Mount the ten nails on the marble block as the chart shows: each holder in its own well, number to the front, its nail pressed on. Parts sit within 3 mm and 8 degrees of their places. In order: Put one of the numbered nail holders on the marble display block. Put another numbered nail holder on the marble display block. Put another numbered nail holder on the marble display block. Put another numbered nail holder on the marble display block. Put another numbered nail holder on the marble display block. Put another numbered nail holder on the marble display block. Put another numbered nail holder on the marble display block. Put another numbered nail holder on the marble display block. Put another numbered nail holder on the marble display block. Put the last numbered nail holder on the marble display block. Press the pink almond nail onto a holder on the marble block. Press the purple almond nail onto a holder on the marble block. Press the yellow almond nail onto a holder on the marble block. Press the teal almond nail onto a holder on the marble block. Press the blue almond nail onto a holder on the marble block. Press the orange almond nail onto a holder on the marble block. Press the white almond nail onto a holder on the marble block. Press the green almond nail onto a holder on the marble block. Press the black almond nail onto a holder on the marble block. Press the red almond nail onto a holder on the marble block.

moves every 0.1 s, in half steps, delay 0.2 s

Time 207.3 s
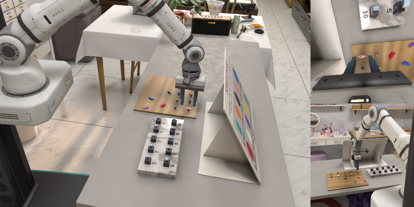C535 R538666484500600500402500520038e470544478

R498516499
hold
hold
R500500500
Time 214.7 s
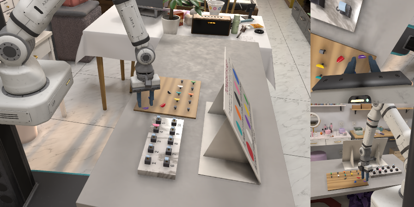C535 R494671487500600500403500474038e456526481

R500506500
R500502500
hold
R500500500498498499478
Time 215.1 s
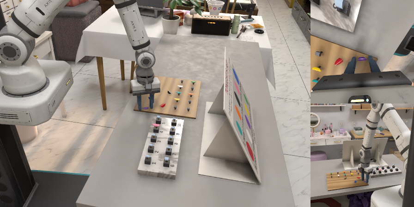C535 R494673487500600500403500474038e458529482

hold
R500500500500500500500
hold
hold
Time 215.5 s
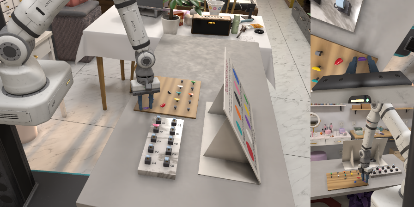C535 R494674487500600500404500474027e458529482

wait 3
R498490499
R498476499
R502446492
R509424478500504500500
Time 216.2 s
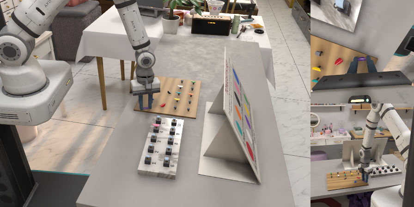C535 R494673487500600500403500474026e458529482

R523424445500512500500
R536442411500518500500
R546466386500522500500
R549484379500524500500
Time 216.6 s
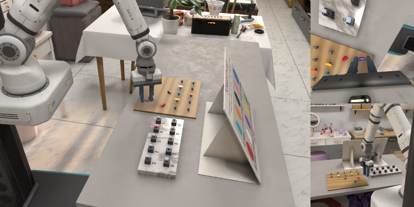C535 R496660482500600500403500477026e450521477

R549496379500526500500
R551500380497526501500
R548502383497524501500
R543504392498524499500
